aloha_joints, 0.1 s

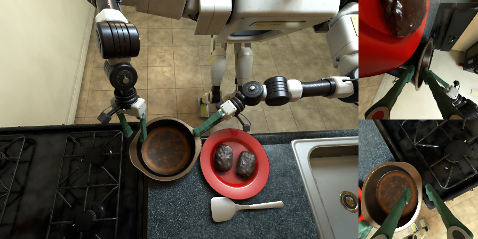R joints 15 108 30 104 -71 9 141, 582 -584 67, 41 1 -91, -37 -91 -17, 44. L joints 123 -8 -98 89 -15 -35 -170, 577 -350 47, 46 -82 -34, 16 -30 94, 22. Torso joints 291. Camera 780 -463 673, -38 6 -92, 6 100 4
[2.144, -0.147, -1.707, 1.553, -0.256, -0.616, -2.959, 0.18, 0.270, 1.885, 0.517, 1.819, -1.233, 0.149, 2.462, 0.35, 0.291]

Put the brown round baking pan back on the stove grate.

[2.145, -0.148, -1.706, 1.552, -0.260, -0.615, -2.957, 0.29, 0.255, 1.864, 0.505, 1.831, -1.212, 0.123, 2.458, 0.35, 0.291]
